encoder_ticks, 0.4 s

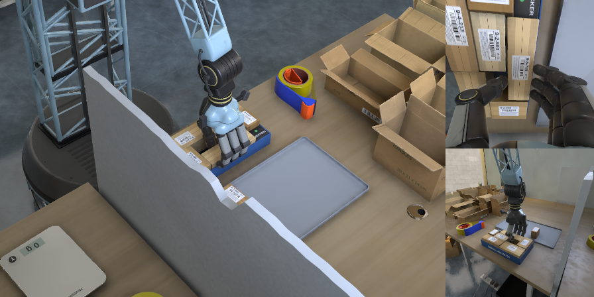R joints 13 46 10 108 -16 25 8, 701 -47 66, 4 1 -100, 100 1 4, 47, tips 0 -36 176, 30 34 178, 0 34 178, -30 34 178. Torso joints 529. Base. Camera 1669 -936 1448, -51 47 -72, 65 76 4
2192,2576,2166,3272,1871,2336,2137,47,0,-36,176,30,34,178,0,34,178,-30,34,178,529,0,0,2048

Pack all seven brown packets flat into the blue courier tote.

2204,2563,2180,3274,1861,2350,2139,55,0,-41,176,30,38,178,0,38,178,-30,38,178,530,0,0,2048
